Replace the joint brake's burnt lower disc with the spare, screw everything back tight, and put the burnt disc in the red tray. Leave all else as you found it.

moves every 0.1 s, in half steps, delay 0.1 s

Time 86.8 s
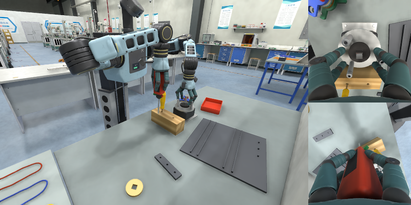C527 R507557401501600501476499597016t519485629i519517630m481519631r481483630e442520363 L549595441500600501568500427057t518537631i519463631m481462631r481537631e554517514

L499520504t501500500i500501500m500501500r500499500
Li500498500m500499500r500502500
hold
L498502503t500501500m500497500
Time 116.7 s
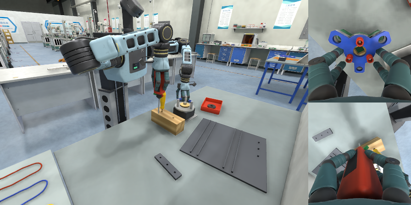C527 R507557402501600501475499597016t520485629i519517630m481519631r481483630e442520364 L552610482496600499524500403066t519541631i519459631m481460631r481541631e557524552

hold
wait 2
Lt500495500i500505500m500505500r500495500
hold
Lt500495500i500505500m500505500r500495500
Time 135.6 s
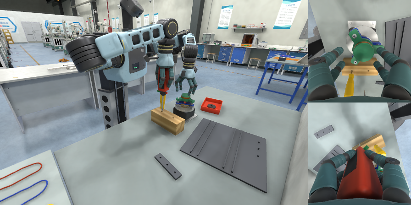C527 R514550401500600501475499597016t519485629i519517630m481519631r481483630e451517366 L545574445495600493569498428092t519556632i519447632m481447632r481552632e553507525

R600450549 L428436584468482528500t500510499r500514499
R598470572 L423438588465482532500t500502500
R585486595 L424440583465482532500e488514644
R568494608 L423444573465484532500
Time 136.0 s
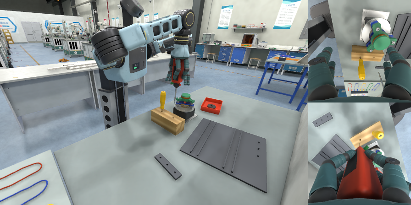C527 R531544411500600501475499597016t519485629i519517630m481519631r481482630e468511373 L533564458482595473577496436112t519566631i519434631m481434631r481566631e554508549

R547496607 L425454540467484533500
R528498599 L427466502468484531500
R513498575 L434482458469484530500
R504498550 L445492429471486526500
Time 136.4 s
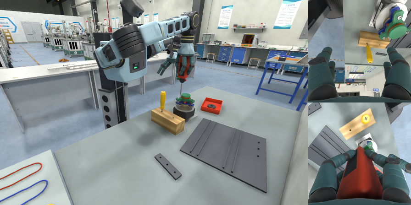C527 R537544428500600500475500597016t519485629i519517630m481519631r481483630e479509381 L521557461471584453583498444112t519566631i519434631m481433631r481566631e551511561

R500498524 L467498425
R497498510 L492498435490496510500
L510498455495498504500
L518500471
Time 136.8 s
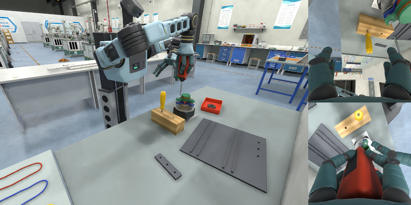C527 R538544431500600501475499597016t519485629i519517630m481519631r481483630e481508383 L518557449466577446585500447112t519566631i519434631m481434631r481566631e554512553

L516500484
L510500493
L496500502r500504499
L485500511r500502499
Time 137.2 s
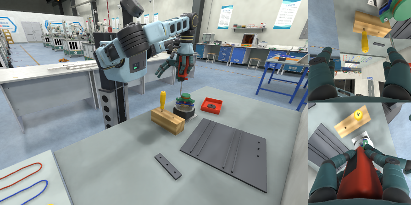C527 R538544431501600501475499597016t519485629i519517630m481519631r481483630e481508383 L520557447466577445585500448112t519566631i519434631m481434631r481565632e554512552

R497496500 L480498532
R499496502 L483498554
R506496502 L506498581
R519496504 L533500602e464532609
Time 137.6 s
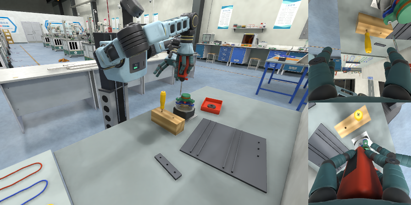C527 R538544431501600501475499597016t519485629i519517630m481519631r481483630e481508383 L518557454467576445585499448112t519566631i519434631m481434631r481567631e553513560

R541496507 L556500611
R562494510 L569500613
R576494510 L583500604
R577494508 L595500590
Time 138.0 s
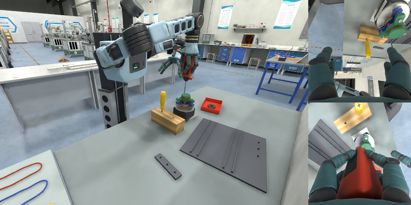C527 R547544432500600501475499597016t519485629i519517630m481519631r481483630e486508388 L529557472467576444585499448112t519566631i519434631m481434631r481567631e544521579

R564496506 L607500574
R544496504 L614500561
R523496502 L607500549
L593500539
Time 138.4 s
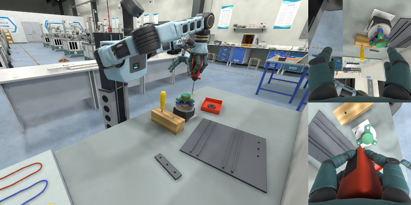C527 R556544433500600501475499597016t519485629i519517630m481519631r481483630e492508395 L547557484466576444585500448112t519566631i519434631m481434631r481567631e539525585

L569498527
L546498518
L525498510
hold
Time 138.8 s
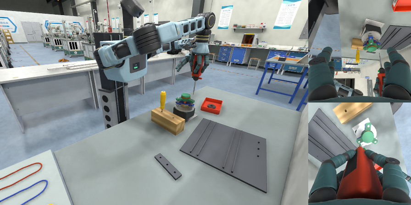C527 R557544433500600501475499597016t519485629i519517630m481519631r481483630e492508396 L557557488466576445585500448112t519566631i519434631m481434631r481567631e540525585

hold
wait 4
R495498497 L495498497
L495498494
hold
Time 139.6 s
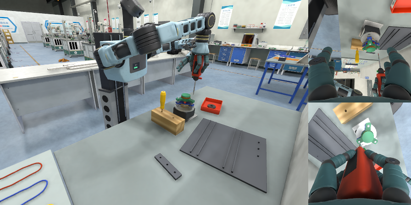C527 R557544433501600501475499597016t519485629i519517630m481519631r481483630e492508395 L557557488466576445585500448112t519566631i519434631m481434631r481567631e540525585

R495496497
hold
hold
hold
R496504499
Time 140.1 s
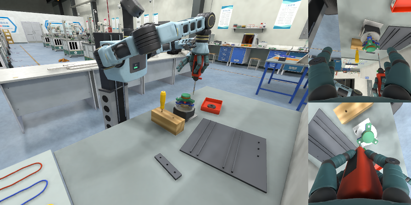C527 R557544433500600501475499597016t519485629i519517630m481519631r481483630e492508395 L557557487467576445585500448112t519566631i519434631m481434631r481567631e540525585

R496512499503498500500
R496520499503496500500
R497520498
R497518498
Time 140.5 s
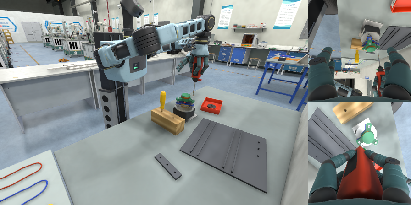C527 R556547433501600502474498596016t519485629i519517630m481519631r481483630e492509394 L557557487467576445585500448112t519566631i519434631m481434631r481567631e540525585

R496516499
R496518499
R496520499
hold
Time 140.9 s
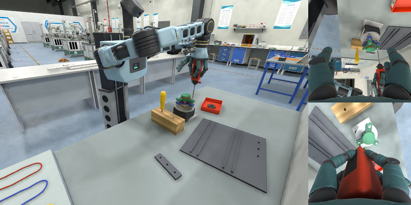C527 R556550433501600502473498596016t519485629i519517630m481519631r481483630e491511393 L557557487467576445585500448112t519566631i519434631m481434631r481567631e540525585

R497506498
hold
hold
hold
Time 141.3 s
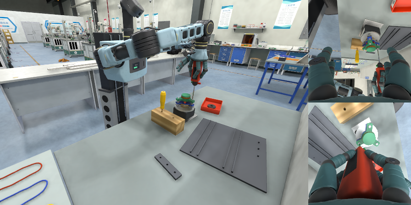C527 R556551433501600502473498596016t519485629i519517630m481519631r481483630e491511393 L557557487467576445585500448112t519566631i519434631m481434631r481567631e540525585

R498504499
R497506500
R497508500
hold
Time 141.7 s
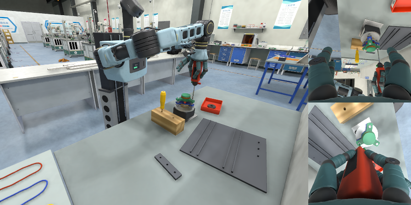C527 R556551433501600502473498596016t519485629i519517630m481519631r481483630e492511393 L557557487467576445585500448112t519566631i519434631m481434631r481567631e540525585

R497508498
hold
R497508498
hold
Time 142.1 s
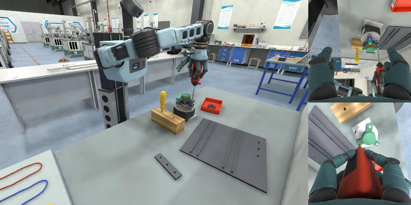C527 R556551433501600502473498596016t519485629i519517630m481519631r481483630e491511393 L557557487467576445585500448112t519566631i519434631m481434631r481567631e540525584

R498508499
R498508499
hold
hold
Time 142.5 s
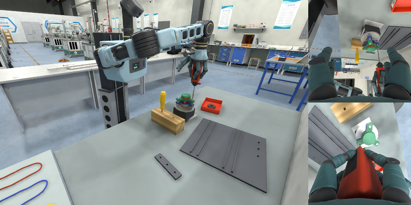C527 R556551433501600502473498596016t519485629i519517630m481519631r481483630e491512393 L557557487467576445585500448112t519566631i519434631m481434631r481567631e540525584

hold
hold
hold
hold
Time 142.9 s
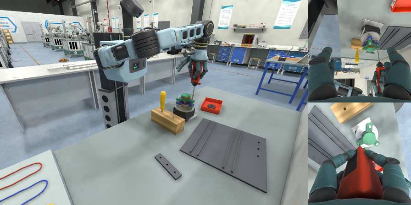C527 R556551433501600502473498596016t519485629i519517630m481519631r481483630e491512393 L557557487467576445585500448112t519566631i519434631m481434631r481567631e540525584

hold
hold
hold
R497508500
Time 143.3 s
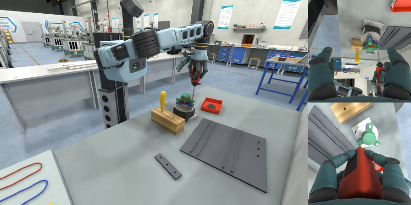C527 R556551433501600502473498596016t519485629i519517630m481519631r481483630e491512393 L557557487467576445585500448112t519566631i519434631m481434631r481567631e540525584

R497510500
hold
hold
hold
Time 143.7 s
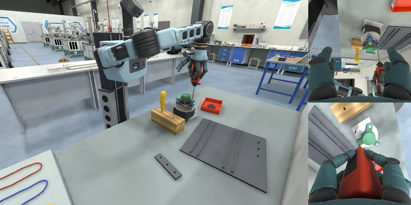C527 R556551433501600502473498596016t519485629i519517630m481519631r481483630e492512393 L557557487467576445585500448112t519566631i519434631m481434631r481567631e540525584

hold
R497510498
hold
hold
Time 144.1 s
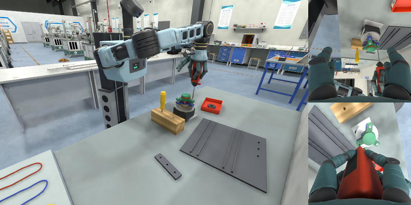C527 R556552433501600502473498596016t519485629i519517630m481519631r481483630e491512393 L557557487467576445585500448112t519566631i519434631m481434631r481567631e540525584

hold
R498508499
hold
hold
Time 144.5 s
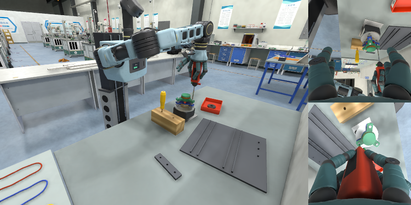C527 R556552433501600502472498596016t519485629i519517630m481519631r481483630e492512393 L557557487467576445585500448112t519566631i519434631m481434631r481567631e540525584

hold
hold
R498502499502500501500
R497494498502496501500
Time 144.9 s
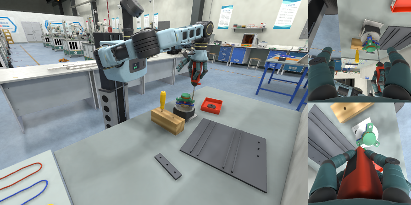C527 R556552433501600502472498596016t519485629i519517630m481519631r481483630e492512393 L557557487467576445585500448112t519566631i519434631m481434631r481567631e540525584

R497482498500492500500
R497470500500490500500
R500466510
R500476524500500500500
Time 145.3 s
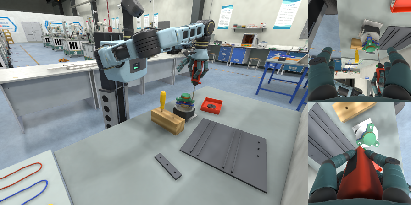C527 R557549433500600502467498594016t519485629i519517630m481519631r481483630e492511394 L557557487466576445585500448112t519566631i519434631m481434631r481567631e540525585

R504486550500508500500
R505490572500512500500
R489492585500512500500
R467496584
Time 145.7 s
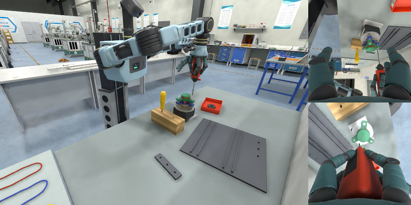C527 R558547443500600502472498596016t519485629i519517630m481519631r481483630e495509400 L557557487466576445585500448112t519566631i519434631m481434631r481567631e540525585

R458500566
R464504541
R477508518
R488512506
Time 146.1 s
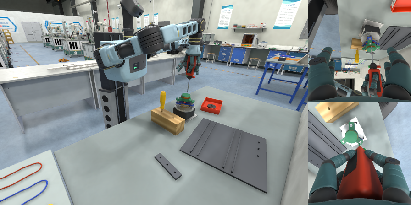C527 R552548452500600502473498596016t519485629i519517630m481519631r481483630e495509401 L557557487467576445585500448112t519566631i519434631m481434631r481567631e540525585

R494518501e498502496
R496520499
R496514499
hold
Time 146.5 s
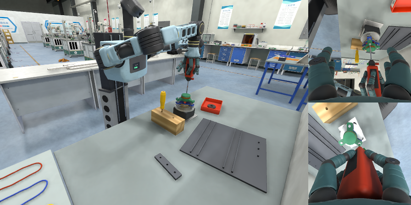C527 R552550452500600502473498596016t519485629i519517630m481519631r481483630e495509400 L557557487467576445585500448112t519566631i519434631m481434631r481567631e540525585

hold
hold
hold
R498508499
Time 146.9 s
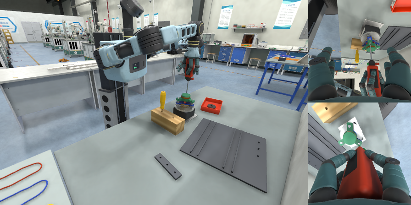C527 R552550452501600502473498596016t519485629i519517630m481519631r481483630e495509400 L557557487467576445585500448112t519566631i519434631m481434631r481567631e540525584

R497510498
hold
R497510498
hold
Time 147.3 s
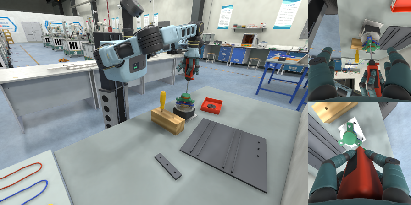C527 R552551452501600502473498596016t519485629i519517630m481519631r481483630e495509400 L557557487467576445585500448112t519566631i519434631m481434631r481567631e540525584

R498510499
hold
hold
R497510498
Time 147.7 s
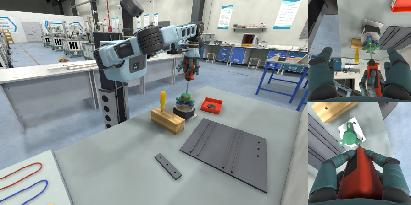C527 R552551452501600502473498596016t519485629i519517630m481519631r481483630e495509400 L557557487467576445585500448112t519566631i519434631m481434631r481567631e540525584

R497510498
hold
hold
hold
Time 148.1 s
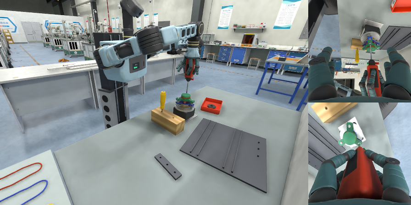C527 R552551452501600502473498596016t519485629i519517630m481519631r481483630e495509400 L557557487467576445585500448112t519566631i519434631m481434631r481567631e540525584

hold
hold
R497510498
hold
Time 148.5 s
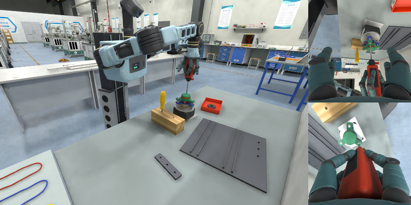C527 R552551452501600502473498596016t519485629i519517630m481519631r481483630e495509400 L557557487467576445585500448112t519566631i519434631m481434631r481567631e540525584

hold
hold
hold
R498510499
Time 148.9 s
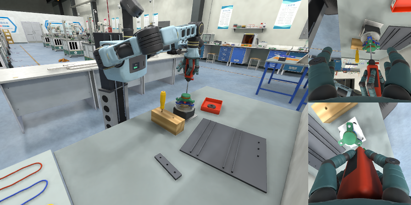C527 R552551452501600502473498596016t519485629i519517630m481519631r481483630e495509400 L557557487467576445585500448112t519566631i519434631m481434631r481567631e540525584

hold
hold
hold
hold
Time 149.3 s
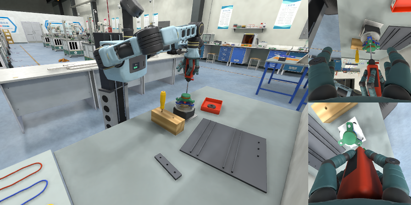C527 R552551452501600502473498596016t519485629i519517630m481519631r481483630e495509400 L557557487467576445585500448112t519566631i519434631m481434631r481567631e540525584

R497510498
hold
hold
hold
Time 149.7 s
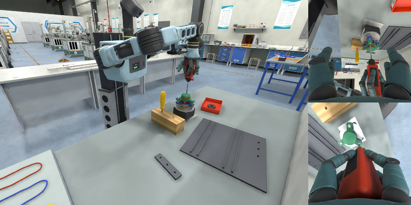C527 R552552452501600502473498596016t519485629i519517630m481519631r481483630e495509400 L557557487467576445585500448112t519566631i519434631m481434631r481567631e540525584

hold
hold
hold
R498510499
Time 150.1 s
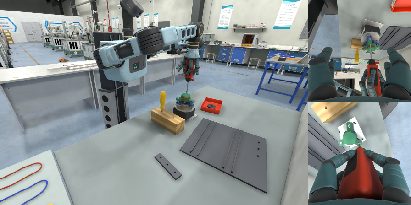C527 R552552452501600502473498596016t519485629i519517630m481519631r481483630e495509400 L557557487467576445585500448112t519566631i519434631m481434631r481567631e540525584

hold
hold
R498502499500500500500
R497494498500496500500
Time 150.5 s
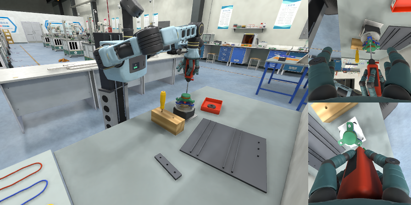C527 R552552452501600502472498596016t519485629i519517630m481519631r481483630e495509400 L557557487467576445585500448112t519566631i519434631m481434631r481567631e540525584

R497482498500492500500
R494472498500490500500
R485468497
R470466494501502498500
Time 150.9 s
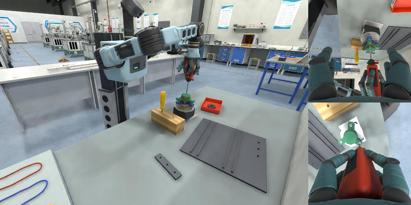C527 R552549452500600502466498594016t519485629i519517630m481519631r481482630e495508400 L558557487466576445585500448112t519566631i519434631m481434631r481567631e540525585

R444480485500510500500
R429490469500514500500
R429496447
R439500430502508501500
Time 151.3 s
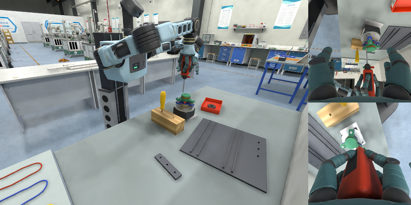C527 R542547448501600502472498596016t519485629i519517630m481519631r481482630e489507392 L557557487467576445585500448112t519566631i519434631m481434631r481567631e540525585

R459504434
R474506450
R487508474499500502500
R494512488
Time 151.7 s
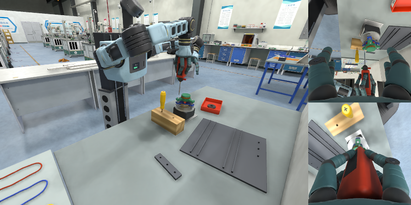C527 R537548439501600503473497596016t519485629i519517630m481519631r481482630e483509385 L557557487467576445585500448112t519566631i519434631m481434631r481567631e540525585

R495518497
R496520499
R496514499
hold
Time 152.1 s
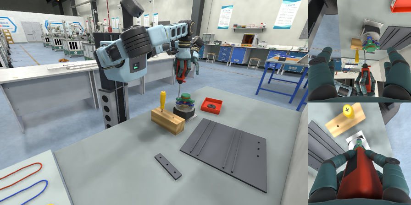C527 R537550439501600502473498596016t519485629i519517630m481519631r481483630e483510384 L557557487467576445585500448112t519566631i519434631m481434631r481567631e540525585

hold
hold
R498506499
hold
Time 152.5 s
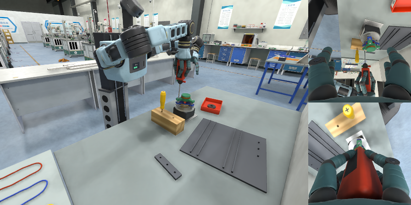C527 R537551438501600502473498596016t519485629i519517630m481519631r481483630e483510384 L557557487467576445585500448112t519566631i519434631m481434631r481567631e540525584

R498508499
R498510499
hold
R497510500
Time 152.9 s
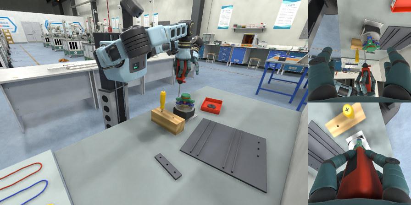C527 R537551438501600502473498596016t519485629i519517630m481519631r481483630e483510384 L557557487467576445585500448112t519566631i519434631m481434631r481567631e540525584

hold
R498512499
hold
hold
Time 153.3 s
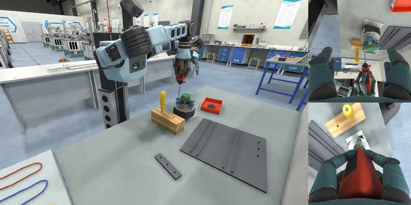C527 R537551439501600502473498596016t519485629i519517630m481519631r481483630e483510384 L557557487467576445585500448112t519566631i519434631m481434631r481567631e540525584

hold
hold
hold
hold
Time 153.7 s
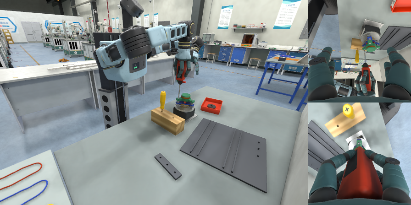C527 R537551438501600502473498596016t519485629i519517630m481519631r481483630e483510384 L557557487467576445585500448112t519566631i519434631m481434631r481567631e540525584

hold
hold
hold
R496508499
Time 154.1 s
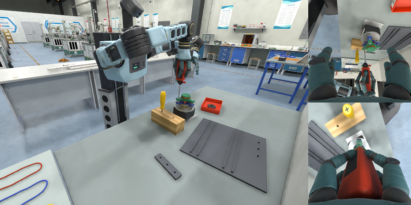C527 R537551438501600502473498596016t519485629i519517630m481519631r481483630e483510384 L557557487467576445585500448112t519566631i519434631m481434631r481567631e540525584

hold
hold
R498508499
hold
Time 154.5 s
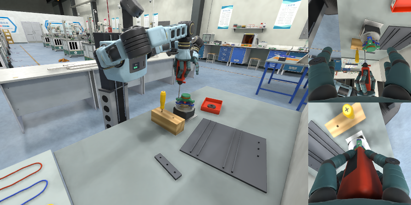C527 R537552438501600502473498596016t519485629i519517630m481519631r481483630e483510384 L557557487467576445585500448112t519566631i519434631m481434631r481567631e540525584

hold
hold
R498510499
hold
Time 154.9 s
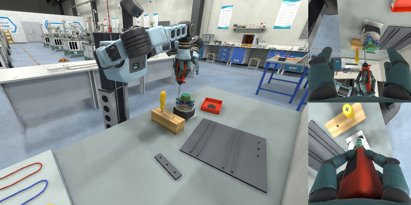C527 R537552439501600502472498596016t519485629i519517630m481519631r481483630e483510384 L557557487467576445585500448112t519566631i519434631m481434631r481567631e540525584

hold
hold
R498504499500500500500
R497494498500498500500
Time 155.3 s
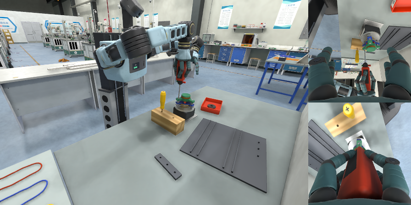C527 R537552439501600502471498596016t519485629i519517630m481519631r481483630e483511384 L557557487467576445585500448112t519566631i519434631m481434631r481567631e540525584

R497484498500494500500
R497474498500490500500
R496472499500492500500 L499498492
R494474501 L501498478
